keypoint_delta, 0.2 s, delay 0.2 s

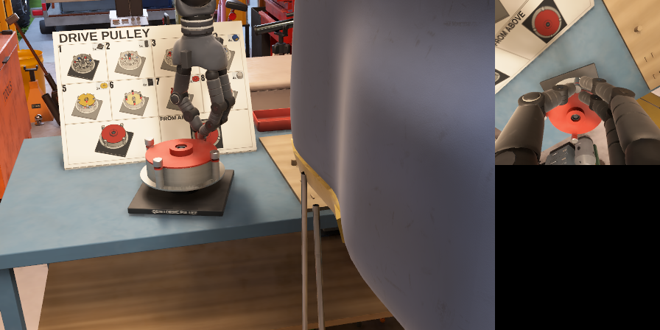R -97 412 1100, 0 100 0, 87 0 -49, 4, tips 0 -14 176, 15 12 178, -15 13 178. Camera 534, -1 42 91, 100 2 0

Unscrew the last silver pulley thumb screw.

R501500496515500517487501485t500500500i500500500m500500500
